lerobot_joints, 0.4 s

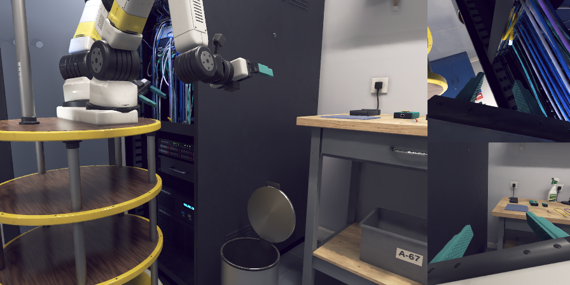R joints 85 26 -1 132 84 87 -4, 369 -480 1041, 98 17 -7, 18 -94 28, 110. L joints 37 23 -2 144 69 61 -29, 415 126 970, 35 -84 -42, 82 6 57, 60. Camera -313 -1053 988, 67 73 -16, 74 -68 1
{"right_j1.pos": 84.8, "right_j2.pos": 26.4, "right_j3.pos": -0.5, "right_j4.pos": 132.3, "right_j5.pos": 84.0, "right_j6.pos": 86.7, "right_j7.pos": -4.0, "right_grip.pos": 100, "left_j1.pos": 36.7, "left_j2.pos": 23.3, "left_j3.pos": -1.6, "left_j4.pos": 143.5, "left_j5.pos": 69.3, "left_j6.pos": 61.4, "left_j7.pos": -28.5, "left_grip.pos": 55}

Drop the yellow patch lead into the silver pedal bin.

{"right_j1.pos": 84.8, "right_j2.pos": 26.4, "right_j3.pos": -0.5, "right_j4.pos": 132.3, "right_j5.pos": 84.0, "right_j6.pos": 86.7, "right_j7.pos": -4.0, "right_grip.pos": 100, "left_j1.pos": 37.1, "left_j2.pos": 23.7, "left_j3.pos": -2.1, "left_j4.pos": 144.8, "left_j5.pos": 74.9, "left_j6.pos": 52.7, "left_j7.pos": -44.2, "left_grip.pos": 45}
